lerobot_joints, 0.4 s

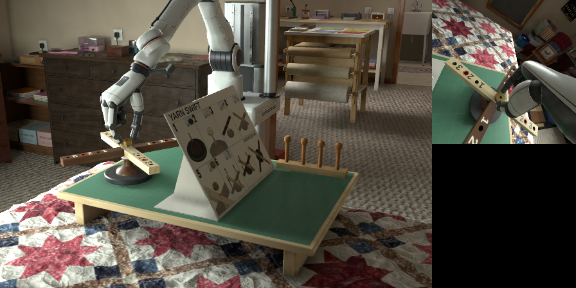R joints -3 32 87 -40 39 40, 779 -1 906, -4 1 -100, 90 -43 -4, 14, tips 22 42 177, 23 91 178, 9 63 99, -14 59 88, -31 57 80. Torso joints 470. Base. Camera 1986 886 1348, -86 -41 -30, -43 90 0
{"j1.pos": -3.1, "j2.pos": 32.3, "j3.pos": 86.9, "j4.pos": -39.8, "j5.pos": 38.6, "j6.pos": 39.6, "grip.pos": 10, "thumb_x.pos": 21.7, "thumb_y.pos": 42.0, "thumb_z.pos": 176.6, "index_x.pos": 22.6, "index_y.pos": 90.6, "index_z.pos": 177.6, "middle_x.pos": 9.0, "middle_y.pos": 63.5, "middle_z.pos": 99.1, "ring_x.pos": -13.9, "ring_y.pos": 58.9, "ring_z.pos": 88.2, "little_x.pos": -31.0, "little_y.pos": 57.3, "little_z.pos": 79.7, "t1.pos": 470.3, "forward.pos": 0.0, "left.pos": 0.0, "turn_left.pos": 0.0}

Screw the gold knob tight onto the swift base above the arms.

{"j1.pos": -3.1, "j2.pos": 32.3, "j3.pos": 87.1, "j4.pos": -40.0, "j5.pos": 38.4, "j6.pos": 40.1, "grip.pos": 10, "thumb_x.pos": 4.1, "thumb_y.pos": 44.6, "thumb_z.pos": 176.7, "index_x.pos": 39.9, "index_y.pos": 89.2, "index_z.pos": 177.6, "middle_x.pos": 9.0, "middle_y.pos": 63.4, "middle_z.pos": 99.1, "ring_x.pos": -14.0, "ring_y.pos": 59.0, "ring_z.pos": 88.3, "little_x.pos": -30.7, "little_y.pos": 57.3, "little_z.pos": 79.8, "t1.pos": 470.1, "forward.pos": 0.0, "left.pos": 0.0, "turn_left.pos": 0.0}
